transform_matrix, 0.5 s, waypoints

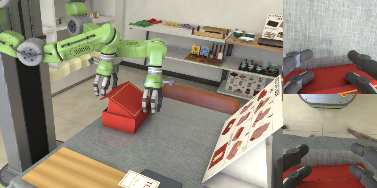R 392 12 92, -7 2 -100, -6 100 3, 60, tips 19 -38 147, 18 38 147, -18 38 147, -18 -37 146. L 615 28 58, 12 -27 -96, 5 -96 27, 50, tips 18 33 146, 18 -32 147, -18 -33 147, -18 33 147. Base. Camera 943 -831 551, -37 83 -42, 90 43 6
right matrix: -0.996 -0.057 -0.068 0.392 -0.059 0.998 0.024 0.012 0.066 0.028 -0.997 0.092; gripper: 0.060; thumb: 0.019 -0.038 0.147; index: 0.018 0.038 0.147; middle: -0.018 0.038 0.147; ring: -0.018 -0.037 0.146
left matrix: 0.992 0.049 0.118 0.615 0.079 -0.961 -0.267 0.028 0.100 0.274 -0.956 0.058; gripper: 0.050; thumb: 0.018 0.033 0.146; index: 0.018 -0.032 0.147; middle: -0.018 -0.033 0.147; ring: -0.018 0.033 0.147
base: 0.000 0.000 0.000

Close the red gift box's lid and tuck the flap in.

right matrix: -0.998 -0.055 0.023 0.423 -0.055 0.998 0.001 0.013 -0.023 0.000 -1.000 0.086; ring: -0.018 -0.038 0.146
left matrix: 0.991 0.059 0.118 0.613 0.088 -0.960 -0.266 0.028 0.097 0.274 -0.957 0.057; middle: -0.018 -0.031 0.147; ring: -0.018 0.032 0.146
